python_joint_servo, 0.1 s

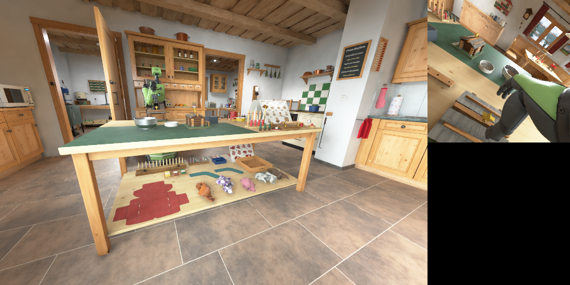R joints 46 14 100 -110 16, 605 -272 974, 3 0 -100, 92 -38 3, 75, tips 15 2 124, 24 92 126, 6 92 125, -10 40 66. Torso joints 603. Base. Camera 2267 -952 988, -69 67 -27, 69 73 2
arm.servo_j([0.806, 0.238, 1.740, -1.912, 0.272])
arm.gripper.move(0.075)
arm.move_thumb(0.015, 0.002, 0.124)
arm.move_index(0.024, 0.092, 0.126)
arm.move_middle(0.006, 0.092, 0.125)
arm.move_ring(-0.010, 0.040, 0.066)
torso.move(0.603)
base.move(0.000, 0.000, 0.000)

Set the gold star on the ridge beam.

arm.servo_j([0.804, 0.239, 1.740, -1.911, 0.273])
arm.move_index(0.024, 0.091, 0.126)
arm.move_middle(0.006, 0.091, 0.125)
arm.move_ring(-0.010, 0.041, 0.065)
torso.move(0.610)
